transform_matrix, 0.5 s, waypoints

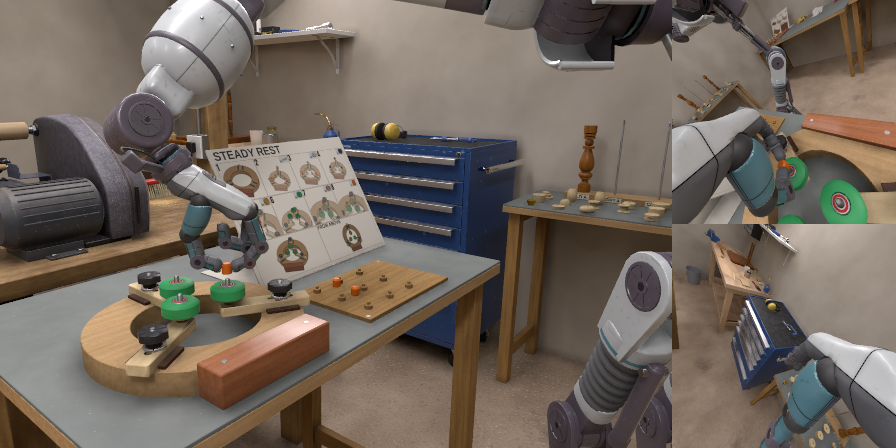R 599 53 573, 0 0 -100, 100 0 0, 119, tips 21 -14 152, 30 130 154, 6 130 155. L -103 792 105, 1 0 -100, -18 98 0, 3, tips 24 -40 133, 27 -72 136, 9 -56 81. Base. Camera -887 663 373, 97 -5 -24, -5 -100 0
right matrix: 0.000 1.000 0.003 0.599 1.000 0.000 -0.001 0.053 -0.001 0.003 -1.000 0.573; gripper: 0.119; thumb: 0.021 -0.014 0.152; index: 0.030 0.130 0.154; middle: 0.006 0.130 0.155
left matrix: -0.984 -0.179 0.011 -0.103 -0.179 0.984 0.005 0.792 -0.012 0.003 -1.000 0.105; gripper: 0.003; thumb: 0.024 -0.040 0.133; index: 0.027 -0.072 0.136; middle: 0.009 -0.056 0.081
base: 0.000 0.000 0.000

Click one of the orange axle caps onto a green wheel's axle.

right matrix: 0.000 1.000 0.000 0.599 1.000 0.000 0.000 0.053 0.000 0.000 -1.000 0.573
left matrix: -0.984 -0.179 0.011 -0.102 -0.179 0.984 0.005 0.794 -0.012 0.003 -1.000 0.098; gripper: 0.000; thumb: 0.024 -0.044 0.132; index: 0.027 -0.069 0.134; middle: 0.009 -0.055 0.081
